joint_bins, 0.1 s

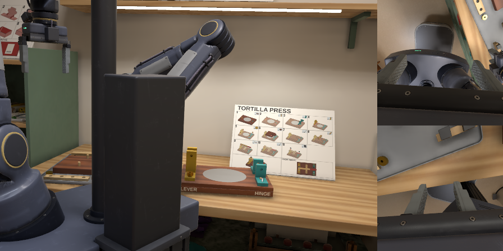R joints -45 -23 -49 141 -44 62 89, 222 -294 140, 0 -1 -100, -92 -40 0, 44. L joints -60 23 -6 75 -9 98 55, 304 -53 403, 0 0 -100, 0 -100 0, 110. Torso joints 579. Base. Camera -648 466 436, 62 -76 -17, -77 -64 4

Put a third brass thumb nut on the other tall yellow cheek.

121 134 124 127 131 124 117 103 128 128 128 128 128 128 128 255 128 128 128 128
